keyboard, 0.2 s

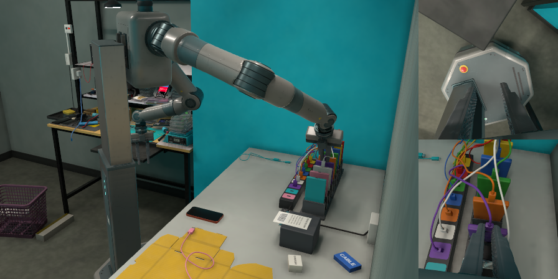R 464 607 1433, 25 83 51, 90 0 -44, 12. L -370 869 1995, 6 97 -23, 97 0 26, 40. Base. Camera 1605, 0 35 94, 100 0 0

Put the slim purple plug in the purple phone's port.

R> f3 s1 x12
